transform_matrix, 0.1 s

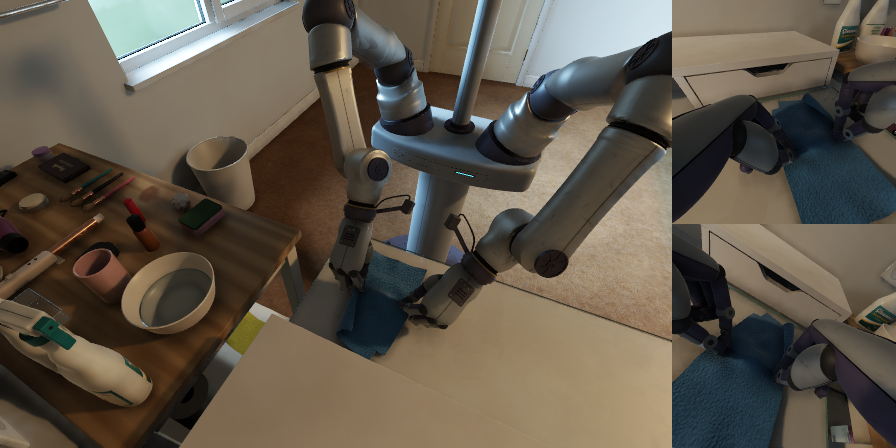R 585 2 757, 1 13 -99, 100 5 2, 0, tips 16 46 138, 23 54 138, 5 37 97, -11 27 75. L 578 106 754, 0 -56 -83, -100 -5 4, 0, tips 18 -42 136, 23 -53 137, 5 -32 84, -11 -28 75. Camera 924 191 1358, -56 -40 -73, -54 84 -5
right matrix: -0.057 0.998 0.011 0.585 0.991 0.055 0.125 0.002 0.125 0.018 -0.992 0.757; gripper: 0.000; thumb: 0.016 0.046 0.138; index: 0.023 0.054 0.138; middle: 0.005 0.037 0.097; ring: -0.011 0.027 0.075
left matrix: 0.067 -0.998 -0.005 0.578 -0.830 -0.053 -0.556 0.106 0.554 0.041 -0.831 0.754; gripper: 0.000; thumb: 0.018 -0.042 0.136; index: 0.023 -0.053 0.137; middle: 0.005 -0.032 0.084; ring: -0.011 -0.028 0.075

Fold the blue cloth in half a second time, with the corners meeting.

right matrix: -0.057 0.998 0.010 0.585 0.991 0.055 0.124 0.002 0.123 0.017 -0.992 0.753; thumb: 0.020 0.078 0.122; index: 0.020 0.023 0.120; middle: 0.005 0.035 0.092; ring: -0.011 0.028 0.071
left matrix: 0.067 -0.998 -0.005 0.582 -0.832 -0.052 -0.553 0.106 0.551 0.041 -0.833 0.752; gripper: 0.006; thumb: 0.016 -0.029 0.137; index: 0.025 -0.072 0.139; middle: 0.005 -0.034 0.092; ring: -0.011 -0.031 0.086
